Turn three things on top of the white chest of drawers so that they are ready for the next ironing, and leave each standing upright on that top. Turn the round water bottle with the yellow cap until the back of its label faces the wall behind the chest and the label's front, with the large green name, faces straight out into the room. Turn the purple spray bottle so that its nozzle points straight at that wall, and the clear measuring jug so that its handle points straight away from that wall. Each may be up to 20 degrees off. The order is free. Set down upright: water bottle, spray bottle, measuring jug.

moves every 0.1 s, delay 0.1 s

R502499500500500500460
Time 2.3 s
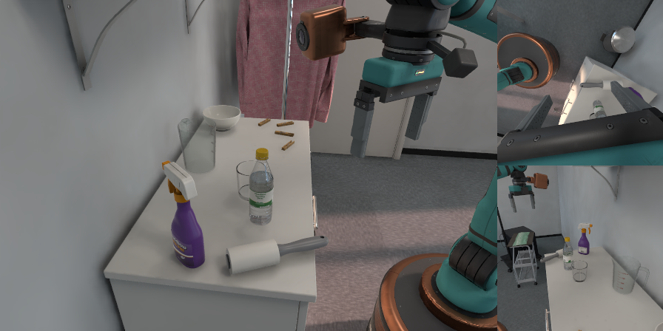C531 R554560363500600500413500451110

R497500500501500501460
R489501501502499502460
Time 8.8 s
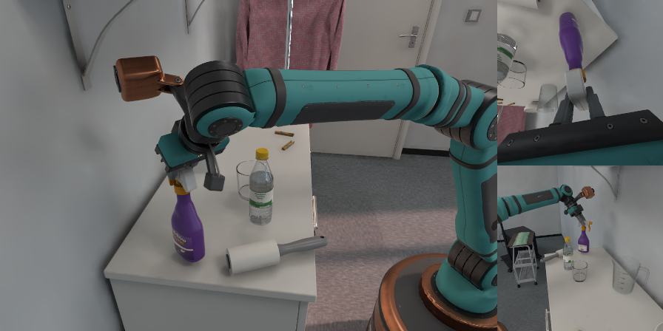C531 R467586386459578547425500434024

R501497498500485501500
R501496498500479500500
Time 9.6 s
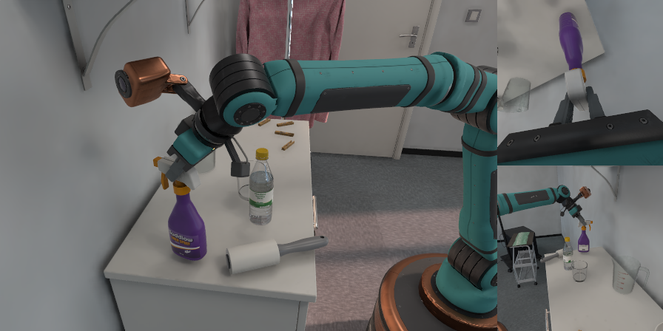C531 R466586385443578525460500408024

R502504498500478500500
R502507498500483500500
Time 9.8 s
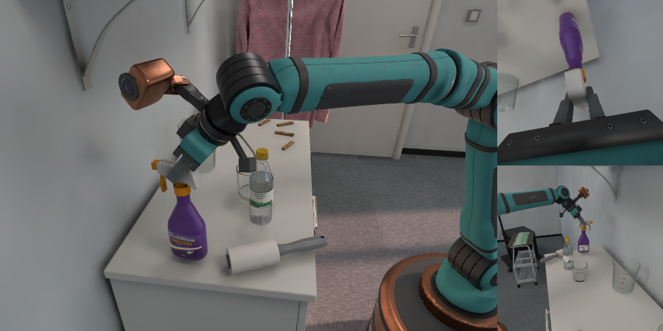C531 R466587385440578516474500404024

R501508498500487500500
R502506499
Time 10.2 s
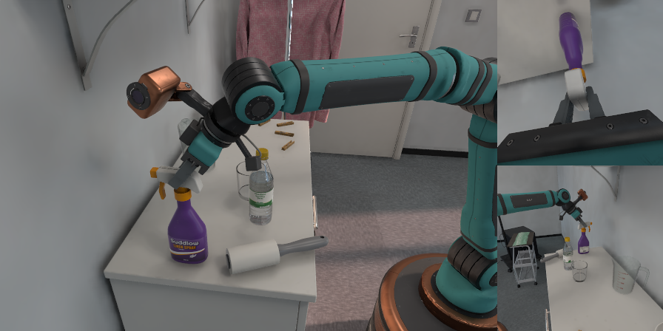C531 R466590384438578508487500401024

R501501500500500500531
hold
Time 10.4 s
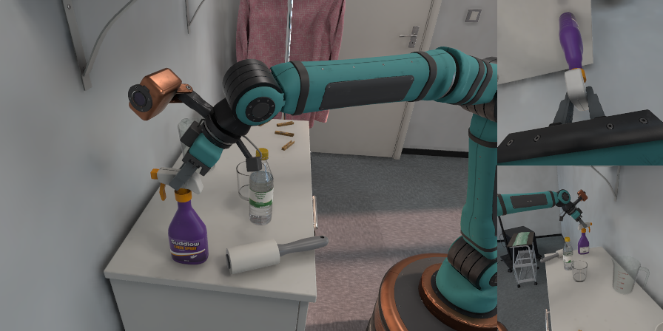C531 R466590384438578508487500401034

hold
R501500499
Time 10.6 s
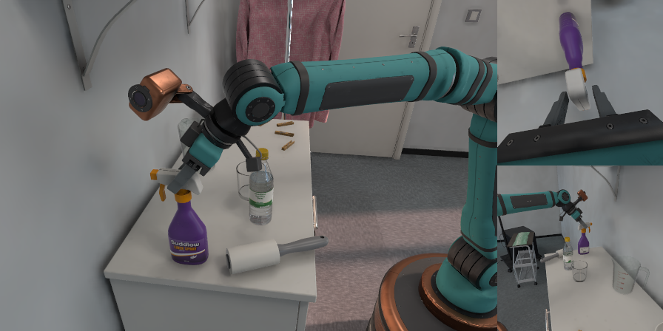C531 R466590384438578508487500401055

hold
hold
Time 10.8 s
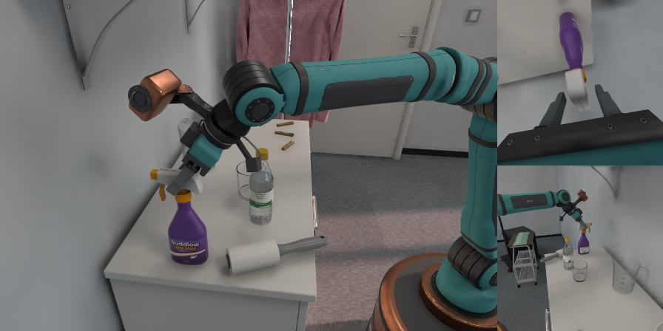C531 R466591384438578508487500401055

hold
hold
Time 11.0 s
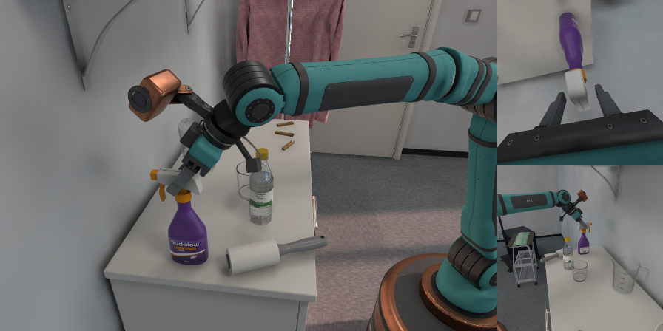C531 R466591384438578508487500401055

R506493499
R511486499500500500510
R522475500
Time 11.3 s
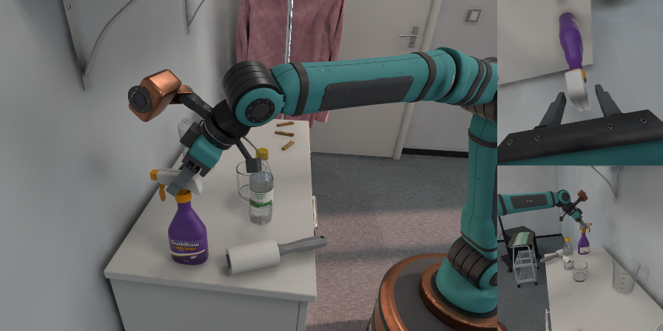C531 R467590384438578508487500401063

R532466503500502500500
R543464512500505499500
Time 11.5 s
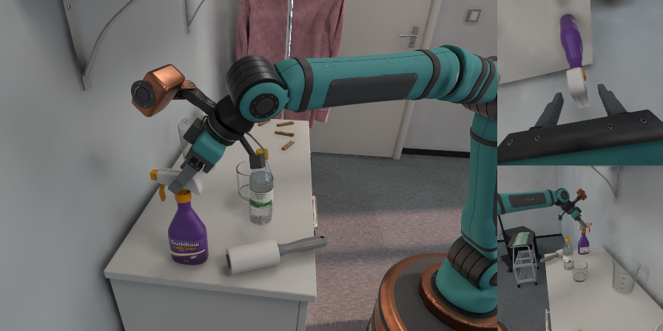C531 R470587384438578508487500401065

R552467522500508498500
R559478532499511497500
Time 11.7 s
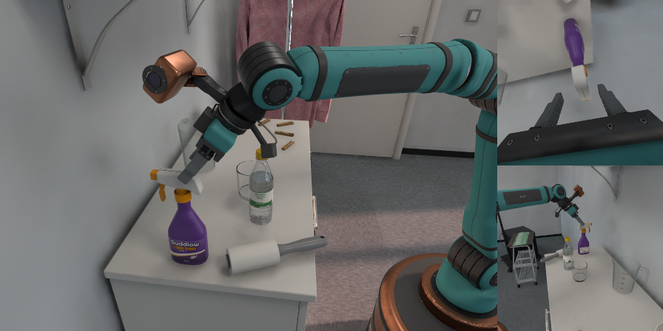C531 R476581386439578509485500401065

R563487538499514497500
R566495542499515497500
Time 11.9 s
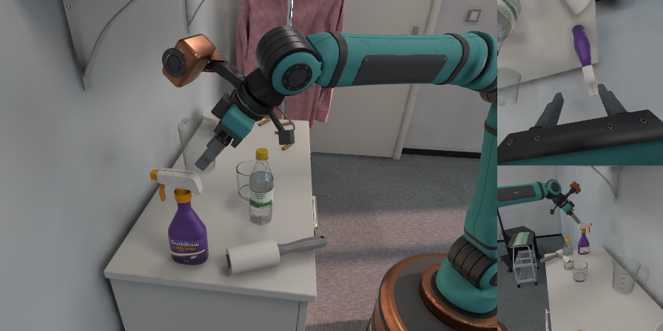C531 R485577391440579512479499402065

R567500543500516497500
R566503543500516498500
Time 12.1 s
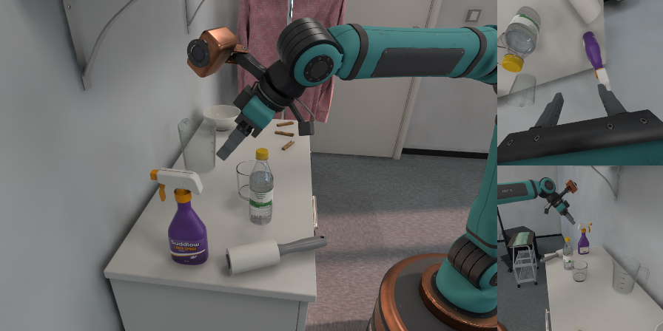C531 R498577400444581518469499405065

R562503540500515498500
R550503532500512499500
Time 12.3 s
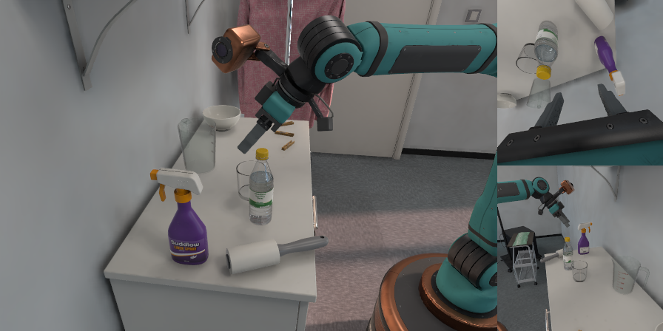C531 R508578406446581522461499408065

R536501522500509499500
R522501513
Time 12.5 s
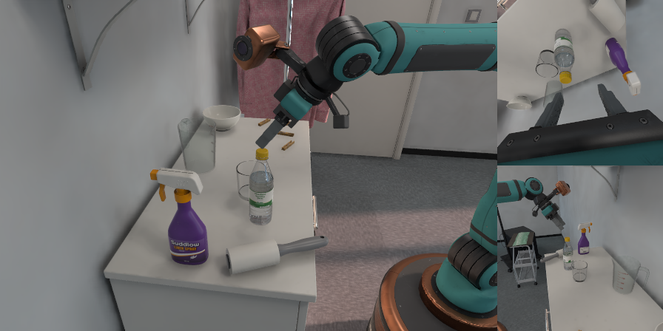C531 R515578411447581525455499411065

R513500507501503499500
hold
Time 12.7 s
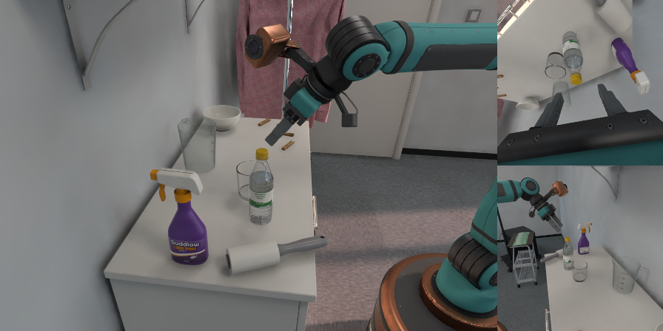C531 R517579412448581526454499411065

hold
R503498500
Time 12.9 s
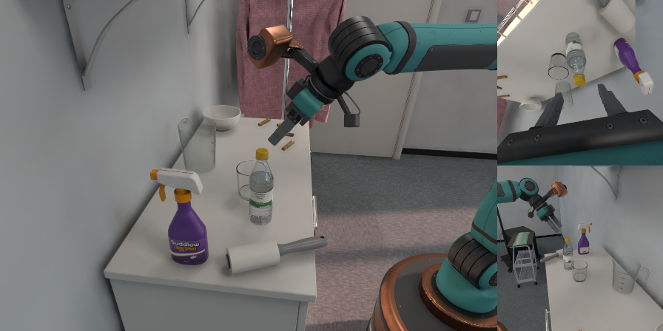C531 R518579413449582527453500412065

hold
R502498500
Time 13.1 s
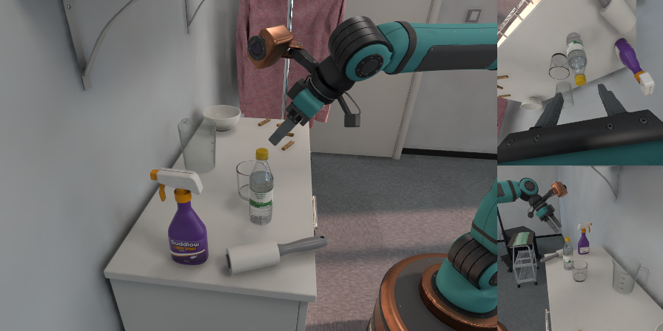C531 R518579413449582527453500412065

hold
R499502501
R495509503
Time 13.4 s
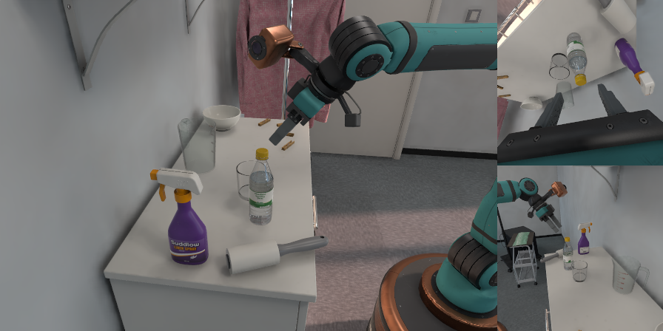C531 R518579413449582527453500412065

R488520507
R481532510
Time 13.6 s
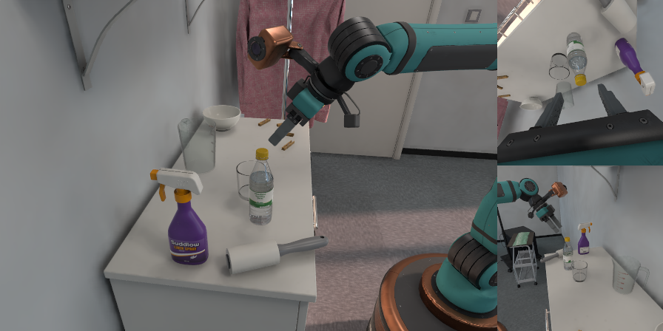C531 R517581413449581527453500412065

R478537512
R478536512
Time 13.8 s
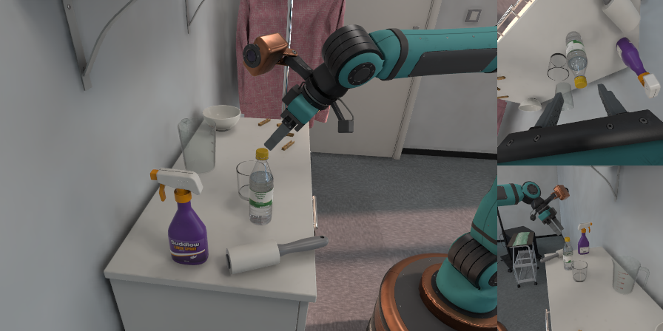C531 R513587415449582527453500412065

R484526509
R490517506
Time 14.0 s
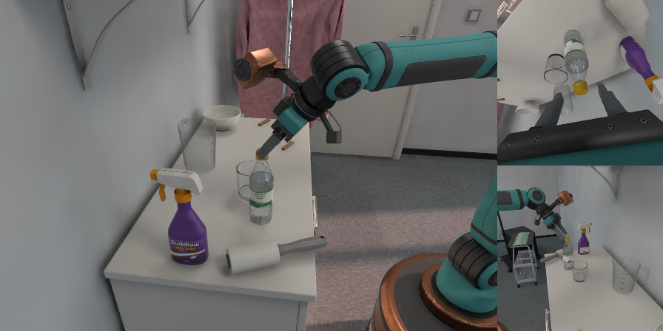C531 R509592417449582527453500412065

R495509503
R497505502
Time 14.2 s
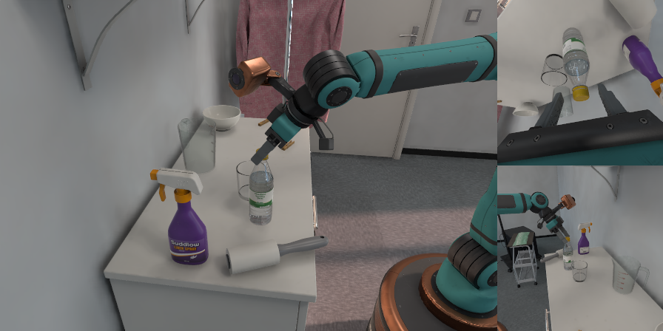C531 R508594418449582527453500412065

R498503501
hold
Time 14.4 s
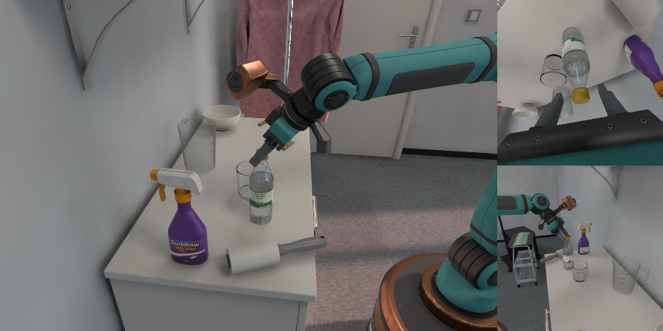C531 R508595418449582527453500412065

hold
hold
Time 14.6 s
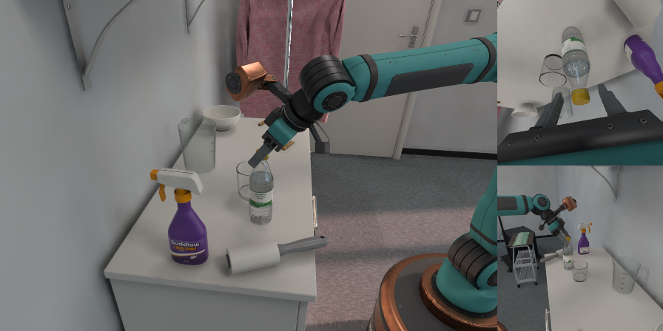C531 R507596418449582527453500412065

R502499500500500500460
hold
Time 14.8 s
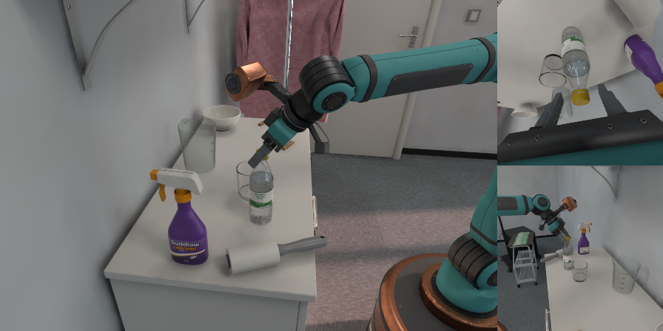C531 R507596418449582527453500412065

hold
hold
